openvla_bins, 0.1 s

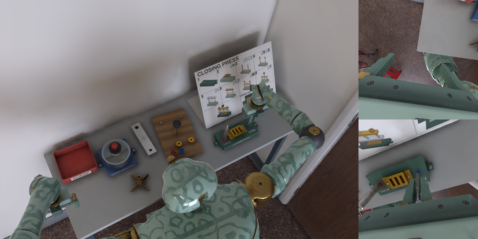R 336 -2 1747, -3 53 84, 92 -32 23, 12. L -425 328 1346, -4 53 85, 91 -34 25, 110. Base. Camera 1559, 3 -53 -85

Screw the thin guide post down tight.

128 128 128 128 128 128 0 128 128 128 128 128 128 255 128 128 128
